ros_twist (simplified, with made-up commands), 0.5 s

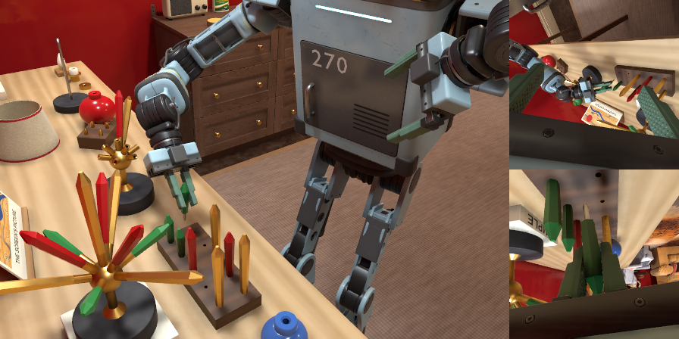R 458 -145 127, 24 69 -68, -97 24 -10, 17. L 277 188 401, -14 -69 -71, 64 48 -59, 110. Base. Camera 921 436 697, -64 -54 -55, -66 75 2

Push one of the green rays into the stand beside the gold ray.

right_twist: {linear: {x: -0.064, y: -0.094, z: 0.059}, angular: {x: 0.11, y: -0.70, z: -0.06}}
right_gripper: {position: 0.000}
left_twist: {linear: {x: 0.000, y: 0.000, z: 0.000}, angular: {x: 0.00, y: 0.00, z: 0.00}}
left_gripper: {position: 0.110}
cmd_vel: {linear: {x: 0.000, y: 0.000}, angular: {z: 0.000}}
